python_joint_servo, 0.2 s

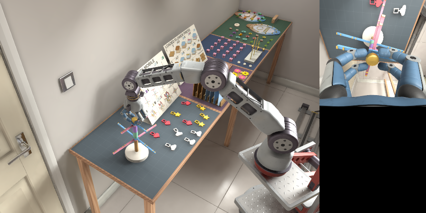R joints 42 46 65 0 69 -167, 790 -466 1036, 0 -1 -100, -57 82 0, 22, tips 19 -19 130, 18 19 131, -18 19 130, -18 -19 131. Torso joints 441. Base. Camera 1164 559 2047, -34 -68 -64, -89 45 0
arm.servo_j([0.726, 0.809, 1.129, -0.005, 1.200, -2.908])
arm.gripper.move(0.022)
arm.move_thumb(0.019, -0.019, 0.130)
arm.move_index(0.018, 0.019, 0.131)
arm.move_middle(-0.018, 0.019, 0.130)
arm.move_ring(-0.018, -0.019, 0.131)
torso.move(0.441)
base.move(0.000, 0.000, 0.000)

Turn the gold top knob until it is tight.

arm.servo_j([0.727, 0.811, 1.127, -0.004, 1.202, -2.907])
arm.move_index(0.018, 0.019, 0.130)
